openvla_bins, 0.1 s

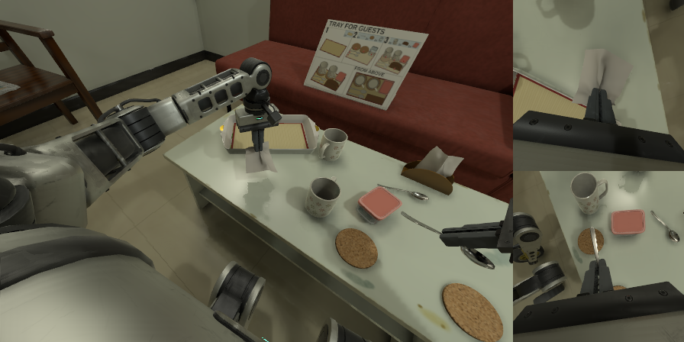R 334 112 336, -30 35 89, 74 -50 45, 4. L 5 -75 606, 4 74 68, -96 22 -19, 2. Base. Head 28 48. Camera 500, 0 -67 -74

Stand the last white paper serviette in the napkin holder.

128 128 128 128 128 128 0 138 103 125 165 129 140 12 128 128 128 128 128
